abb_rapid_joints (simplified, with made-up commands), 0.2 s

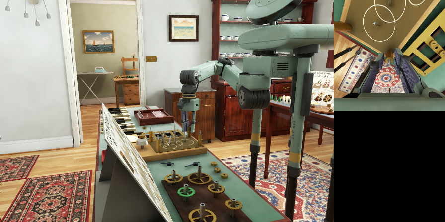R joints 100 108 -78 142 -69 83 5, 487 -125 78, 0 0 -100, 60 -80 0, 26. Torso joints 617. Base. Camera 865 943 415, -24 -95 -22, -97 25 -2
MoveAbsJ [100.5,108.4,-77.7,141.8,-69.3,83.1,5.2], v10, fine, tool0;
g_MoveTo 26.2;
Set_torso [617.3];
Set_base [0.0,0.0,0.0];

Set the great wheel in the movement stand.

MoveAbsJ [99.9,108.3,-70.4,139.5,-63.7,88.3,5.6], v200, fine, tool0;
Set_base [0.1,0.0,0.0];
